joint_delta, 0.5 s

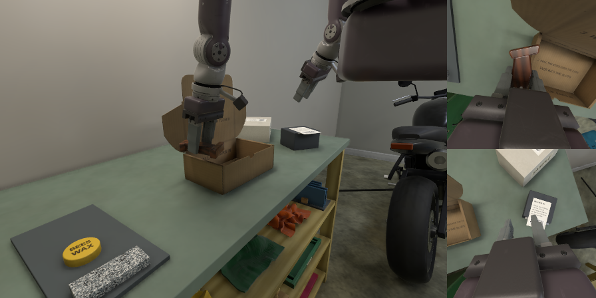R joints 17 9 48 126 6 -37 -17, 365 -298 221, 52 -23 -83, -16 -97 17, 40. L joints -9 35 39 94 80 -4 -67, 444 140 125, 21 3 -98, 8 -100 -1, 39. Torso joints 901. Base. Camera 39 517 285, 62 -72 -30, -76 -65 -2

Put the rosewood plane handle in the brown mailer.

R500499501502499499501500 L417641283562427540420493 B500500500
